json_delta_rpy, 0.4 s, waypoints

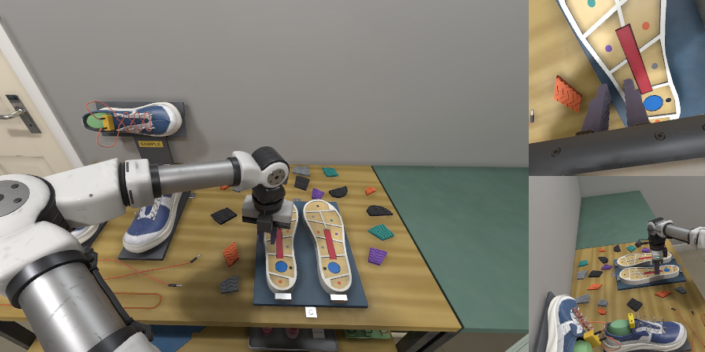R 588 -193 871, 1 0 -100, -58 -82 0, 19. Base. Camera 249 -35 1368, 72 -32 -62, -40 -91 0

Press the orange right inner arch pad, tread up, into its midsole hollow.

{"arm": {"position": {"x": 29.2, "y": 77.7, "z": -13.9}, "rotation": {"roll": -0.1, "pitch": 0.0, "yaw": -26.7}, "grip": 0.53}, "base": {"forward": -0.1, "left": -0.1, "turn_left": 0.0}}
